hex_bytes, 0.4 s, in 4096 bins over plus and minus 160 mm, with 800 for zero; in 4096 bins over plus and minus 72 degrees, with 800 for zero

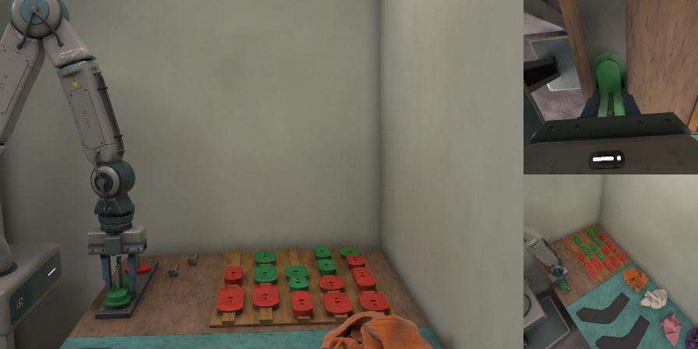R -305 438 1349, 0 100 0, 100 0 -1, 38. Base. Camera 478, -1 16 99, 100 3 0

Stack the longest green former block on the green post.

7F67FD8098037F4800911800800800
